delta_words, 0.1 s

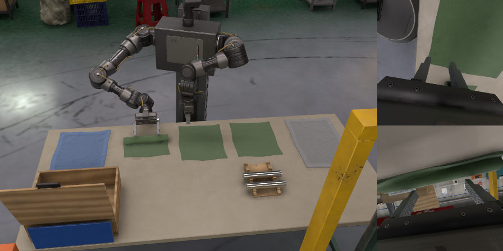R -197 1209 1422, 10 31 -95, 99 0 11, 108. L 12 1181 1515, 0 100 0, 11 0 -99, 42. Base. Camera 1259, 1 63 78, 100 -1 0

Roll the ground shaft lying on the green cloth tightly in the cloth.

R down 2 B500500500
